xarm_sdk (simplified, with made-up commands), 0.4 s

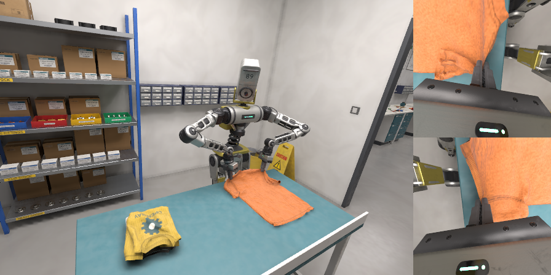R 227 -182 857, 8 20 -98, 97 22 12, 2. L 229 106 857, 7 -20 -98, -97 23 -12, 2. Base. Camera 1144 -948 1555, -80 49 -34, 49 87 8
right.set_servo_cartesian([227.4, -181.8, 856.9, 172.8, -10.0, 104.2])
right.set_gripper_position(17)
left.set_servo_cartesian([228.7, 105.5, 857.1, -173.1, -10.0, -104.6])
left.set_gripper_position(19)
base.move(0.0, 0.0, 0.0)

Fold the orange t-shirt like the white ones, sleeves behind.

right.set_servo_cartesian([213.2, -181.6, 839.8, 169.1, -9.7, 106.6])
right.set_gripper_position(0)
left.set_servo_cartesian([214.1, 106.0, 840.3, -169.4, -9.8, -106.8])
left.set_gripper_position(0)
base.move(-0.2, 0.0, 0.0)
